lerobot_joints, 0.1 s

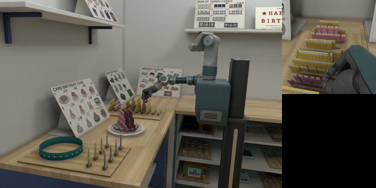R joints 96 96 -99 99 121 -44 9, 489 -394 84, 8 61 -79, 99 -13 0, 0, tips 15 38 124, 17 51 126, 7 44 71, -9 40 64, -21 39 58. Torso joints 533. Base. Camera 84 1333 504, 24 -95 -20, -97 -25 2
{"j1.pos": 95.9, "j2.pos": 95.6, "j3.pos": -99.0, "j4.pos": 98.9, "j5.pos": 120.6, "j6.pos": -44.2, "j7.pos": 9.4, "grip.pos": 0, "thumb_x.pos": 15.1, "thumb_y.pos": 37.7, "thumb_z.pos": 124.4, "index_x.pos": 16.6, "index_y.pos": 51.3, "index_z.pos": 125.5, "middle_x.pos": 6.6, "middle_y.pos": 43.9, "middle_z.pos": 71.5, "ring_x.pos": -9.5, "ring_y.pos": 39.9, "ring_z.pos": 63.7, "little_x.pos": -21.2, "little_y.pos": 39.1, "little_z.pos": 57.7, "t1.pos": 532.9, "forward.pos": 0.0, "left.pos": 0.0, "turn_left.pos": 0.0}

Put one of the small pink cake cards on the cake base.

{"j1.pos": 96.6, "j2.pos": 95.7, "j3.pos": -97.2, "j4.pos": 99.2, "j5.pos": 119.5, "j6.pos": -46.2, "j7.pos": 11.3, "grip.pos": 0, "thumb_x.pos": 15.2, "thumb_y.pos": 42.0, "thumb_z.pos": 123.5, "index_x.pos": 17.6, "index_y.pos": 46.3, "index_z.pos": 123.5, "middle_x.pos": 6.6, "middle_y.pos": 43.9, "middle_z.pos": 68.5, "ring_x.pos": -9.5, "ring_y.pos": 40.0, "ring_z.pos": 61.9, "little_x.pos": -21.2, "little_y.pos": 40.1, "little_z.pos": 55.7, "t1.pos": 532.9, "forward.pos": -0.1, "left.pos": 0.0, "turn_left.pos": 0.0}
